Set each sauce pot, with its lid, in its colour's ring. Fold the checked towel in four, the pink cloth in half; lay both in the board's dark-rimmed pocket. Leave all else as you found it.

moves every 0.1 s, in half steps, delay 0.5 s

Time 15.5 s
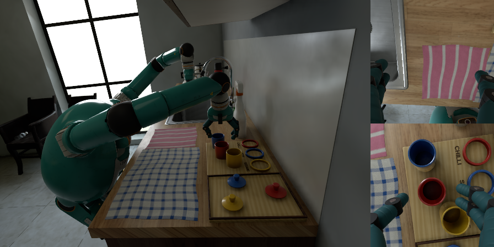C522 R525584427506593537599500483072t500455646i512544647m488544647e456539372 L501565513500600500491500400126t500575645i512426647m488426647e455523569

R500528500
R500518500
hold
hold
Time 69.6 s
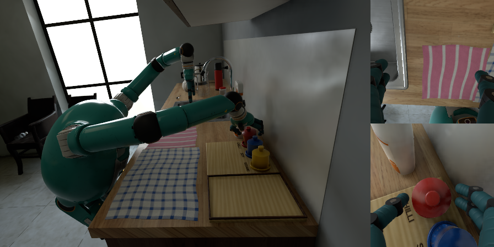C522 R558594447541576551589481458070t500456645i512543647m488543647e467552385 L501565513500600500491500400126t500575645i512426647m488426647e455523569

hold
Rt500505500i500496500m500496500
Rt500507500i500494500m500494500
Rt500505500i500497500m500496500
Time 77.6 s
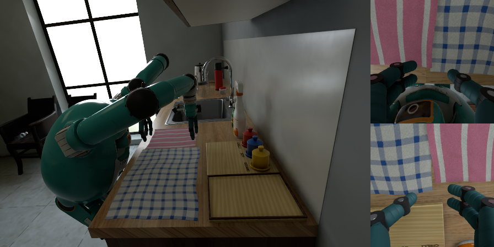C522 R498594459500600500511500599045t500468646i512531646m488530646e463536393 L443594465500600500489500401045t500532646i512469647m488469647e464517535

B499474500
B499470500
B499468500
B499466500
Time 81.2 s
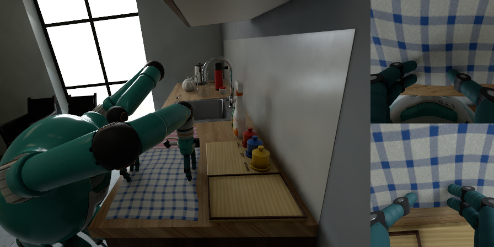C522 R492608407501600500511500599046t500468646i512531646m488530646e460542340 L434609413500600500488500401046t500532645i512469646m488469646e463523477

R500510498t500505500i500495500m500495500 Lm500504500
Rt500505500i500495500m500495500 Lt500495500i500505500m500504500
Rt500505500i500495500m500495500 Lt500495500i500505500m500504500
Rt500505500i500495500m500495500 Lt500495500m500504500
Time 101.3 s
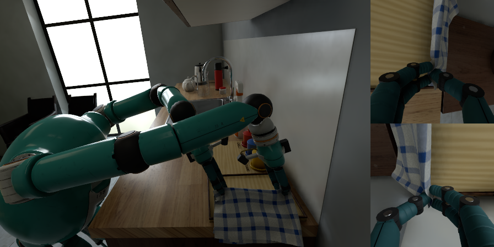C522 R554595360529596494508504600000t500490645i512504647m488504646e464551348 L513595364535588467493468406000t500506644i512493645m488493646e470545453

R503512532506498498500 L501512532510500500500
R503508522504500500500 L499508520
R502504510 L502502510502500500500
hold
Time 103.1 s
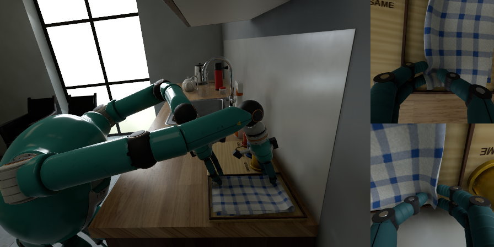C522 R555602381530595504508493599015t500484645i512515646m488515647e466557361 L514602385536592484492486401014t500516646i512485647m488485647e471543466

R497484520532500499500 L497486522522500499500
R491466516526500499500 L489468518518500501500
R482452509514500501500 L480450511508500502500
R470444505502504502500 L469444513502504504500
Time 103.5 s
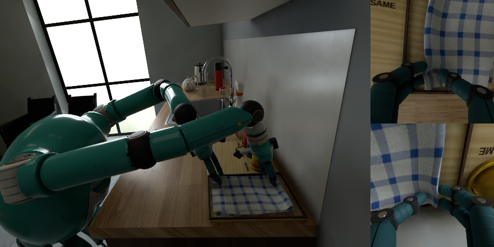C522 R556602381530595507508490599017t500483645i512516646m488516647e466557360 L514602385536592486492488401016t500517645i512484646m488484647e471542465

R462448505492510506500t500496500i500504500m500504500 L459448520500510506500t500504500i500496500m500496500
R452464510490518508500t500487500i500513500m500513500 L448464540500520508500t500513500i500487500m500487500
R443482516490526508500t500486500i500514500m500514500 L440482558500528510500t500514500i500486500m500486500
R437494518490532510500e485468475 L435494572502534510500i500489500m500489500
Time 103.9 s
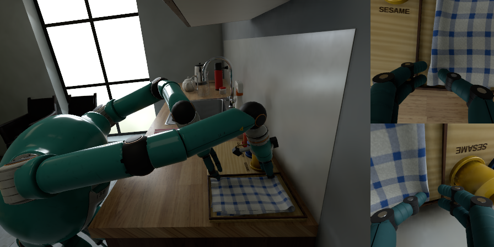C522 R555599386531592525508471595017t500483645i512516646m488516647e466556351 L514599389537593498492501400016t500517645i512484646m488484647e470539462

R435498522492534510500e486464487 L433498578504536508500
R435500530494534510500e490472498 L437500584504536508500
R435502534496532510500 L443504588504534508500
R437504538498532510500 L449506590504532508500e470506597
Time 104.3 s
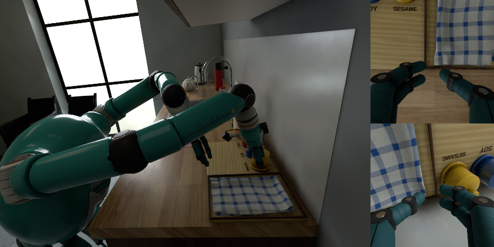C522 R546588387529593520516475595026t500478646i512521646m488520647e463549345 L505588395533594495484501401025t500522646i512480646m488480647e468533471

R436506540500532508500 L453506592504532510500
R434504544502530508500 L455504592506532508500
R432504548502530508500 L456506594506532506500
R430504553502530508500e497482524 L458506597506532506500
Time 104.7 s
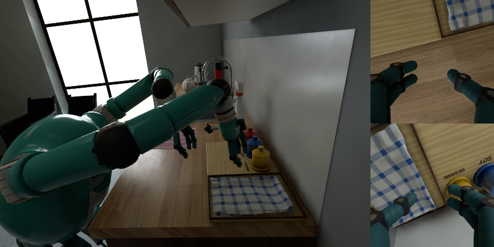C522 R532587392527596506541483590046t500468645i512531646m488530647e460542341 L490587412526596489459501409045t500532646i512469646m488469647e466532492

R428504557502530508500e497478532 L462506599506530506500
R426504559502532508500 L464506597506530506500
R426506561502532508500 L466504597506532506500
R430506565504530508500 L472504597508532506500
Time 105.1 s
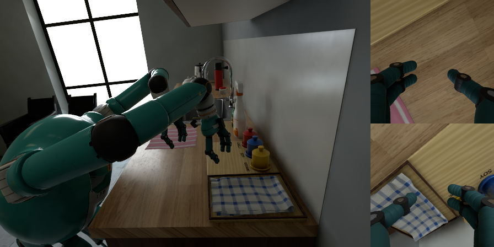C522 R518588400522598500562486578046t500468645i512531646m488531647e459539342 L480588432518597487438501422046t500532646i512469646m488469647e458534514

R429504569504530508500 L476506595508532504500
R429504571504530508500e496486556 L479504593508530504500
R431504575504532508500 L480504595508530504500
R437504580504532506500 L488506596508532502500
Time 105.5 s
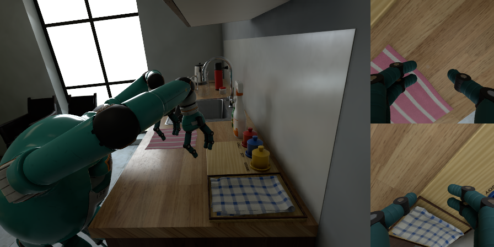C522 R502589413516599496579490561046t500468645i512531646m488531647e459535349 L471589453511599487421501439046t500532646i512469646m488469647e444539533

R445506584506530506500 L498506594508532502500
R459504589506532506500 L512504595508532502500
R471504593506532506500e481504585 L524504595508532502500
R477506593506530504500 L531506593508532500500
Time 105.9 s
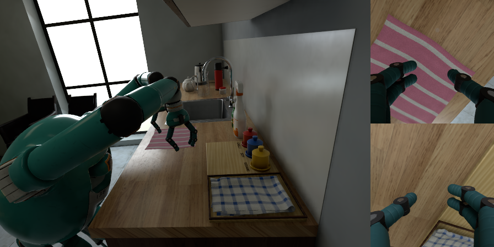C522 R486590428510599495591493541046t500468645i512531646m488531647e459532359 L465590475505599490409501459046t500532646i512469646m488469647e427543546

R481504587506528504500 L531504587508530500500
R486502566504522502500 L524502565506522500500
R490502542504514502500 L517502539504516500500
R495502518504508500500 L509502518
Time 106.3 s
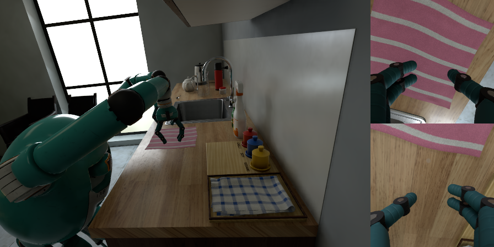C522 R474591446504600496598497517046t500468645i512531646m488531647e457532375 L465591496501600494402500482046t500532646i512469646m488469647e412546551

R500502504502502500500 L504500504502502498500
hold
hold
R500508500 L500510500
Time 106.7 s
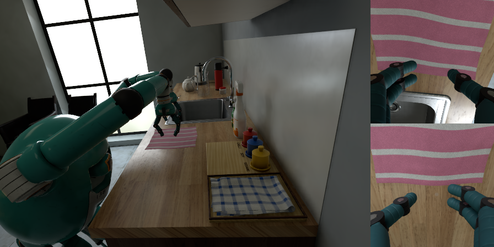C522 R469592465500600499600500496046t500468645i512531646m488531647e452535393 L471592514500600499400500503046t500532646i512469646m488469647e408547552

R500518500 L500520500
R500534502 L502534500
R500546502500502498500e508516502 L502548502
R502550502e506514502 L502550502500502500500e498508504
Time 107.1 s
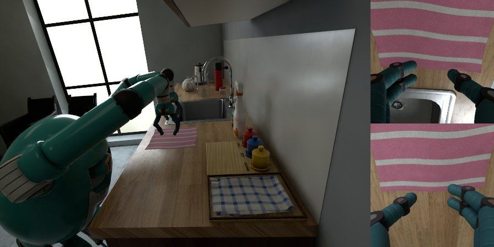C522 R469592467500600500600500493046t500468645i512531646m488531647e451535395 L472592516500600500400500507046t500532646i512469646m488469647e408547552

R502546500 L502546502
R500536500 L502536500
R500528500 L500530500
R500518500 L500520500
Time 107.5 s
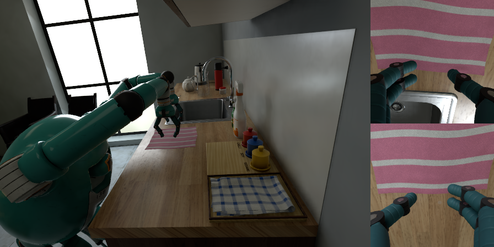C522 R469596467500600500600500493046t500468645i512531646m488531647e452537395 L472597516500600500400500507046t500532646i512469646m488469647e407547553

R500512500 L500510500
L500508500
hold
hold
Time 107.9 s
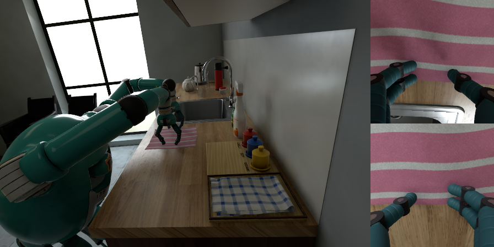C522 R469606468500600500600500492046t500468645i512531646m488531647e454541395 L473607517500600500400500508046t500532646i512469646m488469647e407548553

hold
Rt500504500i500496500m500496500 L500506500t500496500i500504500m500504500
Rm500495500 Lt500495500
Rt500504500i500495500 Li500504500m500505500
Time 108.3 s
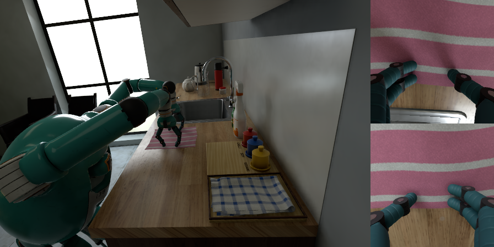C522 R469608468501600501600499492046t500468645i512531646m488531647e454542395 L473609517501600500400501508046t500532645i512469646m488469646e407548553

R500508500498500500500t500504500i500495500m500495500 Lt500495500i500504500m500504500
Rt500504500m500495500 L500506502t500495500i500504500m500504500
Rt500504500i500496500m500495500 Lt500495500i500504500m500504500
Rt500504500i500496500m500496500 Lt500495500i500504500m500504500
Rt500504500i500496500m500496500 Lt500496500i500504500m500504500
Rt500504500i500496500m500496500 Lt500496500i500504500m500504500
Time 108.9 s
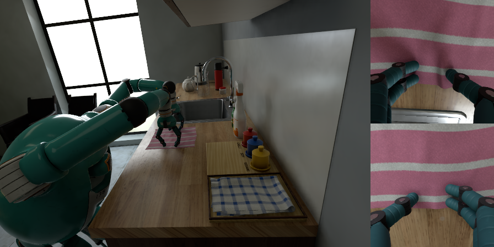C522 R469608468501600500600500492040t500471645i512527646m488528646e454542395 L473609517501600500400500508039t500529645i512473646m488473646e407548553

Rt500504500i500496500m500496500 Lt500496500i500504500m500504500
Rt500504500i500496500m500496500 Lt500496500i500504500m500504500
Rt500504500i500496500m500496500 Lt500496501i500504501m500504501
Ri500496500m500496500 Lt500496501i500504501
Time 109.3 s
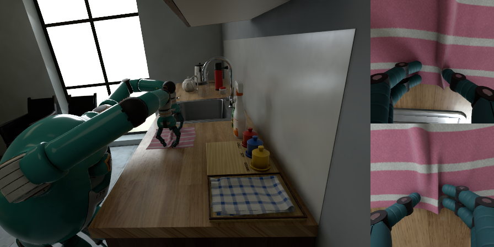C522 R469608468500600500600500492031t500474645i512522646m488522646e454542395 L473609517500600500400500508029t500523645i512477646m488477646e407548553

Rt500503501i500496501m500496501 Lt500496500i500504500m500504500
Rt500503501i500496501m500496501 Lt500495500i500505500m500505500
Rt500504500i500496500m500496500 Lt500495500i500505500m500505500
Rt500505500i500494500m500495500 Lt500495500i500505500m500505500
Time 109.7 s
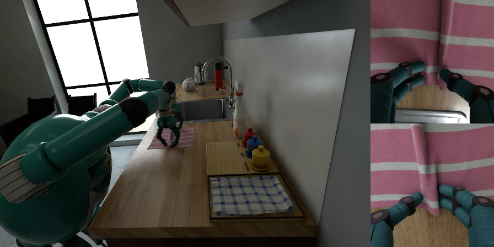C522 R469608468500600500600500492023t500478645i512518646m488518646e454542395 L473609517500600500400500508021t500519645i512482646m488481646e407548553

Rt500505500i500495500m500495500 Lt500495500i500505500m500505500
Ri500495500m500495500 Lt500495500i500505500m500505500
Rt500504500i500495500m500495500 Lt500495500i500505500m500505500
Rt500504500i500495500m500495500 Lt500496500i500505500m500505500
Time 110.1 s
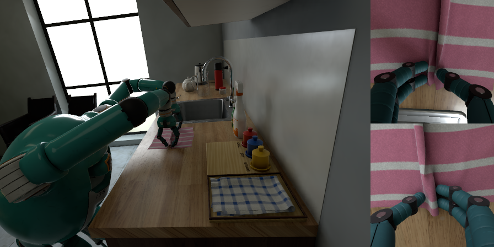C522 R469608468501600500600499492015t500481645i512513647m488513647e454542395 L473608517500600500400500508011t500514645i512486647m488486646e407548553

Rt500504500i500495500m500496500 Lt500496500i500505500m500505500
Rt500504500i500495500m500496500 Lt500500499i500506500m500505500
Rt500502500m500495500 Lt500500499i500501499m500506499
Rt500504499i500497499m500497499 Lt500496498i500503498m500503498
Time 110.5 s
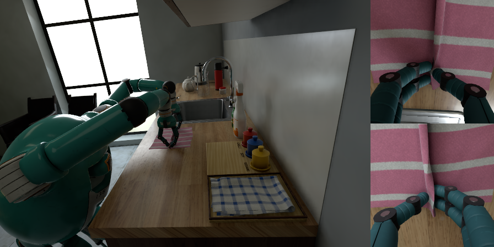C522 R469608468501600500600499492003t500487645i512507646m488508646e454542395 L473609517501600500400501508000t500508645i512492647m488492646e407548553

Rt500509497i500493497m500493497 Lt500491497i500506497m500505497
Rt500512495i500491496m500491496 Lt500487495i500509496m500508496
Lt500487495i500510496
hold
hold
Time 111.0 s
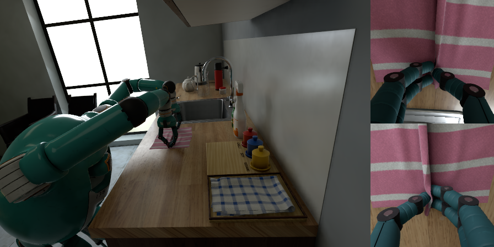C522 R469608468501600500600499492000t500489646i512503647m488503647e454542395 L473608517501600500400501508000t500509646i512494647m488496647e407548553

R502504500 L500502502
R502496500 L500494502
R500484500500500502500i500491496 L502482502500500502500
R500474500 L502472502
R502476498 L500474502
R500484498 L500484502
R500492500 L500492502
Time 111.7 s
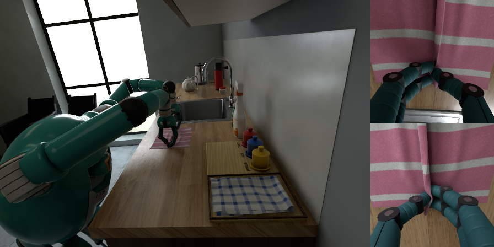C522 R469608468501600500600499492000t500490646i512502647m488503647e454542395 L473608517500600500400500508000t500507646i512494647m488495647e407548553

hold
hold
hold
hold
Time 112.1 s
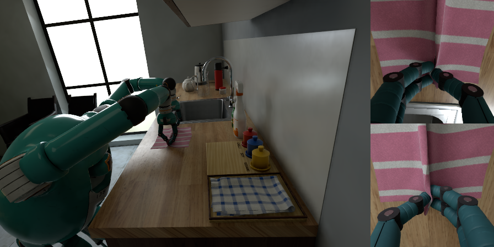C522 R469604468500600500600500492000t500490646i512502647m488503647e453541395 L473604517500600500400500508000t500507646i512494647m488494647e407548553

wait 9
R500500498
hold
hold
hold
hold
hold
hold
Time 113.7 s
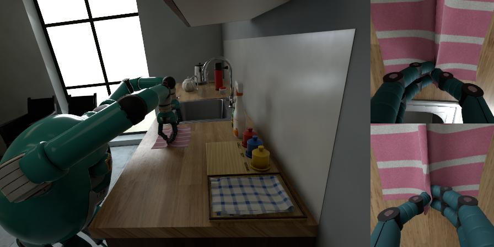C522 R469603468500600500600500492000t500490646i512502647m488503647e453540395 L473603517499600500400499508000t500507646i512494647m488494647e407548553

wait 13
R500498500 L500498500
R500484498500498498500 L500484498500498496500
R502466496498496496500 L498466494500496490500
R508438492498494492500e484462495 L496440488499494482500
R515416487500490490500e482452489 L497418480499490478500
R525408477500484490500e487456481 L497410470499484478500
R535414465500478492500e493464474 L500416458499478480500
R542432450500476494500 L500432440498476488500
R545452434498474496500 L501452422496474494500
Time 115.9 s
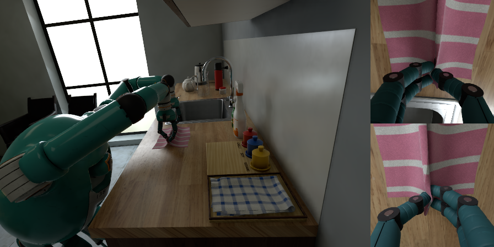C522 R470599467501600499600499493000t500490646i512502647m488503647e453538395 L473599516503600500400503506000t500507646i512494647m488494647e406548553

R545470418498472498500 L501470408492474500500
R545482408498470500500 L500482396490474504500
R546486406498470500500e517496415 L500488392490472504500e582470461
R545488408498472498500 L502488392488470504500e578468455
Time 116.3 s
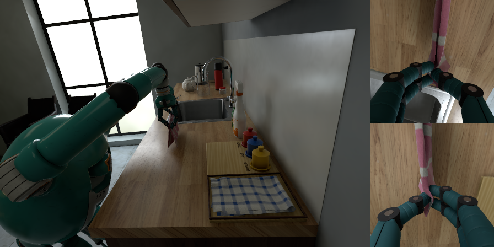C522 R475580462508600500600492505000t500490646i512502647m488503647e450529391 L473580510520598501402520494000t500506646i512495647m488494647e405547553

R547490414496470496500 L504490392486470501500e576468447
R551494420494468494500 L508494392488468502500e576472441
R553494426492466490500 L510494394486466501500e570472435
R555498428492466490500 L512494394486464499500e563472430
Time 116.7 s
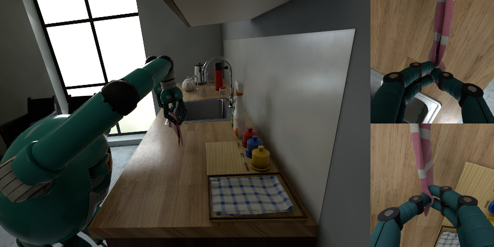C522 R485572445510599502596490526000t500490646i512502647m488503647e454527375 L472572490521598500406521474000t500506646i512495647m488494647e421543548

R555494430494466490500 L512496392486464499500e559472426
R555496430494466490500 L512496392486464499500e553472420
R557494432494466488500 L516496395486464497500
R558496434495466486500 L518496395486464495500
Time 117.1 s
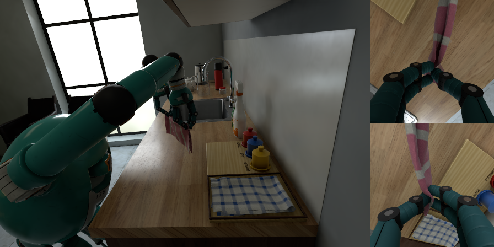C522 R495570426513599502587488548000t500490646i512502647m488503647e456527359 L473570466520598497414516452000t500506646i512495647m488494647e438536536

R564496442497464484500 L528496399486464493500
R570498451499464484500 L538498401486464491500e527480413
R574500459503464482500 L548498406488462490500e519480411
R577500463505466478500 L553498408488460488500
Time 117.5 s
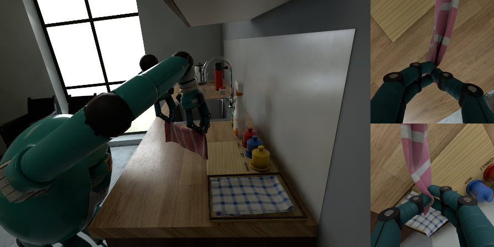C522 R507569410520598502570484570000t500490646i512502647m488503647e456529348 L476569443521597492430510429000t500506646i512495647m488494647e451529519

R583500467505468478500 L561502414491464486500
R587502473507470480500e512524504 L569502425493468486500
R591510479509476484500e517526525 L578508441497472486500
R593514483511480486500t500511495 L584514451501478486500
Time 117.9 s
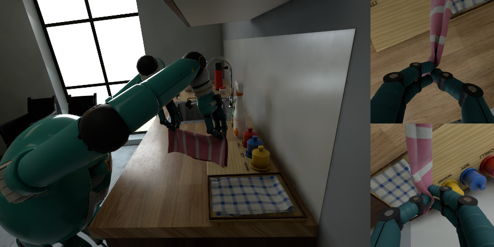C522 R522568397529595507547480586000t500490646i512502647m488503647e456533340 L482569420528596490453504412000t500506646i512495647m488494647e459525499

R575528477510486490500 L574528455504484490500
R555540466510490494500 L556540452506490494500
R532550453508494500500 L530550447506496498500
R512560444506498502500 L512560444504500502500
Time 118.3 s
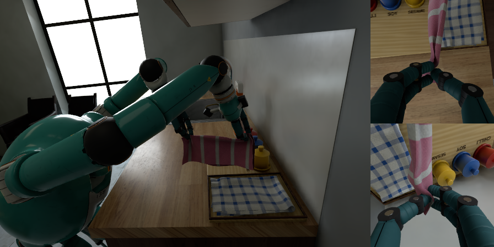C522 R540569390540590520521470593000t500490645i512502647m488503647e458539338 L495569401539592493479501402000t500506646i512495647m488494647e463523479

R502562444506498502500 L502560444502500504500
R498560444506498504500 L498560446
R496554450506498504500 L498554450500500502500
R496548456504498504500 L498550458
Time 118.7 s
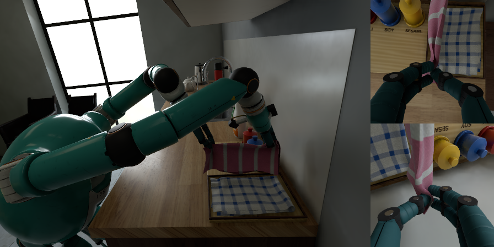C522 R557574385542585532508462592000t500490645i512502647m488503647e463546347 L510575389545589501492505400000t500506646i512495647m488494647e464528461

R497542462502498504500 L497542464500500502500
R499536468502498504500 L497536470500500502500
R499528478 L499528476
R499520486502500502500 L501516484
